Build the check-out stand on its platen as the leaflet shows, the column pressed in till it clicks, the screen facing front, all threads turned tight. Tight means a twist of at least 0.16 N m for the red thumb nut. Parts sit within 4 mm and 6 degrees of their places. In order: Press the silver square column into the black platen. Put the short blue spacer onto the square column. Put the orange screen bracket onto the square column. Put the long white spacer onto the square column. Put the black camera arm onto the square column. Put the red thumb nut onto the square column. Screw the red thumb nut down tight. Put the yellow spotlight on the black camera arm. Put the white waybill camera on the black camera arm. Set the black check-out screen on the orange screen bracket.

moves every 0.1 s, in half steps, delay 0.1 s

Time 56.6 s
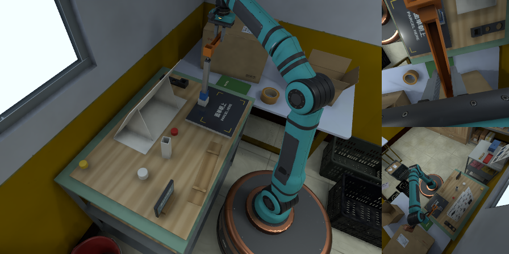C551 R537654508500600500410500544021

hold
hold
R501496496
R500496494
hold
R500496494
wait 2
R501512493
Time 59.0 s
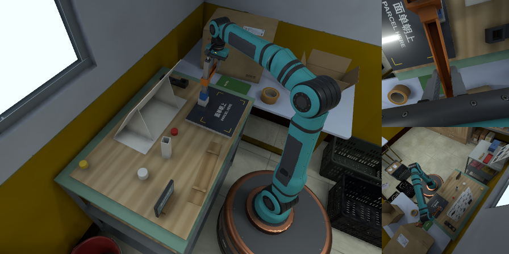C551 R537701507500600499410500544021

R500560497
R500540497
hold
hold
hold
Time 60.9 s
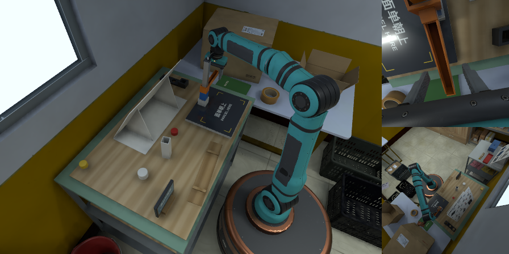C551 R537706506500600499410500544070

R493382499508484497500
R487366499510476495500
R483356495513470495500
R478354485513466495500
R472364463514460497500
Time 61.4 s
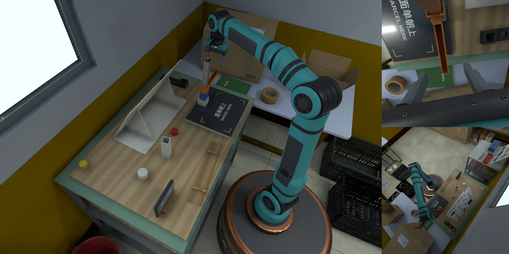C551 R535685507501600504406500534070

R469380437513456498500
R462402409513452498500
R462422389511452500500
R460444374508452500500
R460460365507452501500
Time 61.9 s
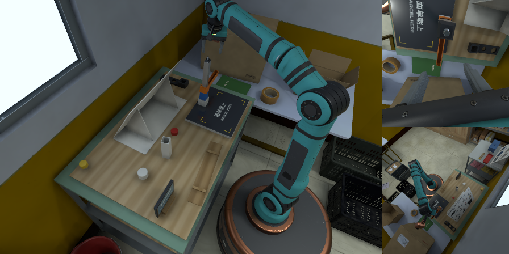C551 R528661492500599515400500501070

R459472360506452503500
R458484355506452503500
R459492354506452503500
R459500354504452504500
R459510354504452504500
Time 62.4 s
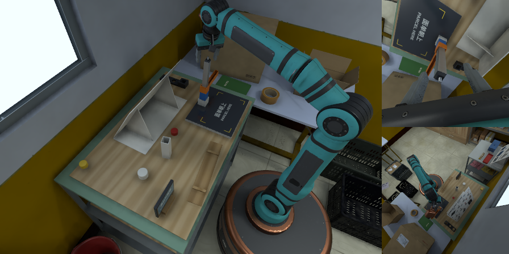C551 R519656465494598519405501468070

R461518355506452506500
R461528358507450507500
R464536361507450507500
R465546365506450508500
R467556369507450510500
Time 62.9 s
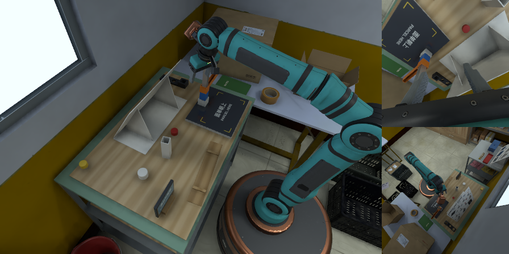C551 R512660439486597520420501441070

R464564375507450513500
R463568379507452513500
R457574385506452514500
R450582390506452517500
R442590401506454520500
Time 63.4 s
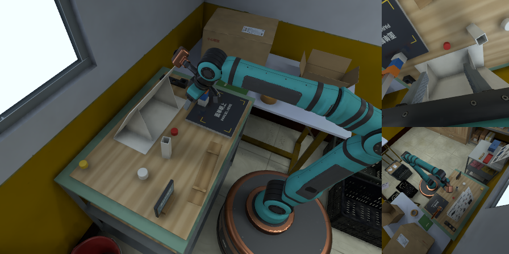C551 R504673415473594519444501417070

R434596410506456522500
R427600426506458525500
R425598440505462524500
R435586458503472520500
R450568474502482513500
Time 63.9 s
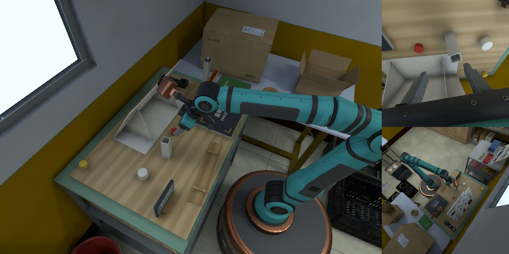C551 R490693397454588513474500403070

R471542487500492508500
hold
hold
hold
hold
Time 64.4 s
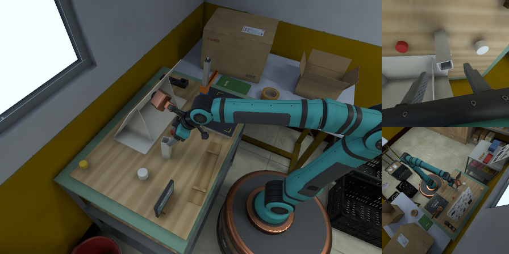C551 R485700394449586511479500402070

R500498500
hold
R500498503
hold
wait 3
R492518500
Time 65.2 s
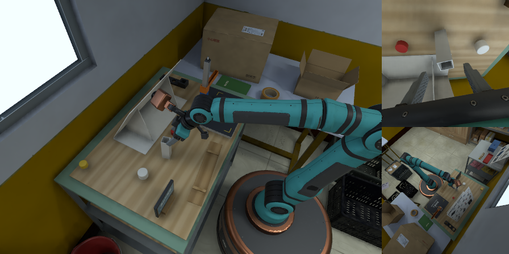C551 R485700395449585510479500402070

R482538502501498501500
R470562505
R466572507
R469564506
R476552505
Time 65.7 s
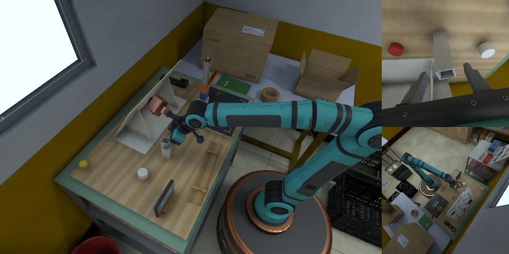C551 R480710396449585510480500402070

R486532503
hold
hold
hold
hold
R501496499500500500460
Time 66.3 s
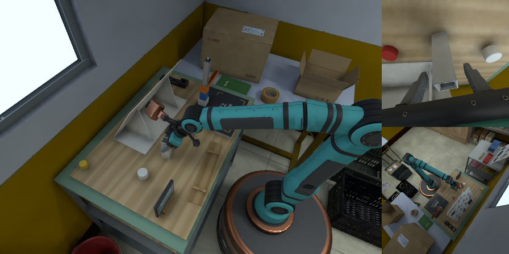C551 R477716396449585510480500402070

R501496499500500500460
R501498499500500500460
R503498500500500500464
hold
hold
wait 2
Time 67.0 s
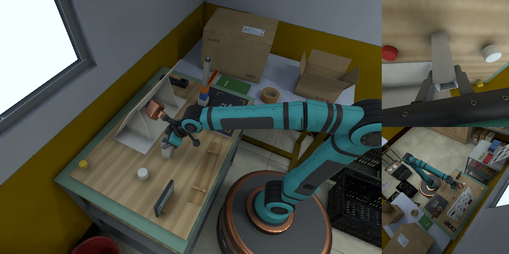C551 R477716396449585510480500402036

hold
hold
R503498500
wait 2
R504478501
R507456504
R513428512
R523410522
R533394534499502501500
R544384547500504503500
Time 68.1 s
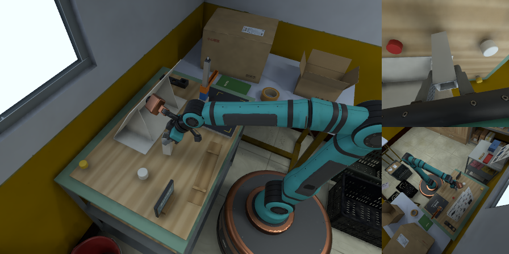C551 R479707398449585510480500402036

R548380560500508503500
R549382568501512501500
R546384577501518501500
R545386584501522501500
R545388587501524501500
